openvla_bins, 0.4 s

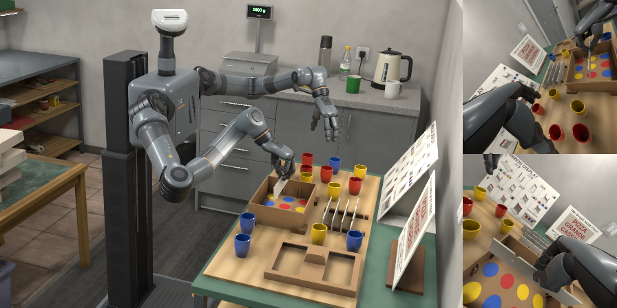R 174 72 1806, 4 94 35, 95 8 -31, 0, tips 16 40 122, 24 53 125, 6 53 124, -13 42 57. L 342 -80 2022, -6 92 38, -44 -36 82, 96, tips 17 13 122, 29 -106 123, 6 -107 125, -13 -40 67. Base. Camera 878, 5 -93 -37

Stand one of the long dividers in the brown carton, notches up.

116 131 133 128 128 128 0 128 128 128 128 128 128 128 128 128 128 128 128 128 128 128 128 128 128 255 128 128 128 128 128 128 128 128 128 128 128 128 128 128 128
